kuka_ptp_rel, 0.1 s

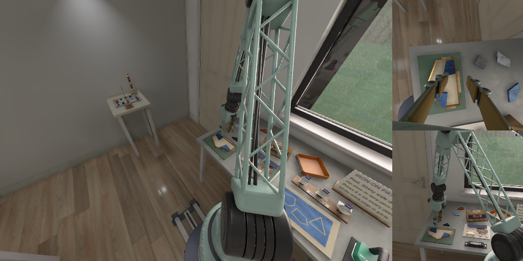R joints 44 40 123 -1 9 151, 512 -475 96, 9 -9 -99, -25 -97 7, 62. Torso joints 174. Base. Camera 46 162 808, 59 -43 -68, -59 -80 0

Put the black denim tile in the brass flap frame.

PTP_REL {A1 1.39, A2 -0.38, A3 2.67, A4 2.10, A5 -5.57, A6 -5.76}
